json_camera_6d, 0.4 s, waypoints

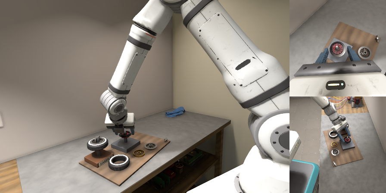R -90 158 708, 7 63 77, 100 -2 -8, 63. Camera 362, -4 -98 -18
{"arm": {"position": [-0.090, 0.158, 0.708], "rotation": [0.029, -0.774, 0.632, 0.997, -0.025, -0.076], "gripper": 0.063}}

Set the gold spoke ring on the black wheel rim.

{"arm": {"position": [-0.052, 0.154, 0.670], "rotation": [-0.028, -0.751, 0.660, 0.999, -0.045, -0.009], "gripper": 0.063}}
